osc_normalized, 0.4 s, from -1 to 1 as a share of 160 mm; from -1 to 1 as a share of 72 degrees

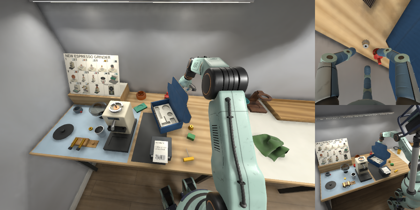R 635 -183 928, 24 10 -97, 21 97 15, 57, tips 0 -40 147, 30 18 147, -30 17 147. Base. Camera 52 187 1463, 66 -20 -72, -29 -96 0

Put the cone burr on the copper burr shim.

[0.190, 0.020, -0.360, 0.017, -0.040, -0.023, 0.35, 0.000, 0.010, -0.007, -0.024, -0.016, -0.009, 0.025, -0.017, -0.009, 0.000, 0.000, 0.000]
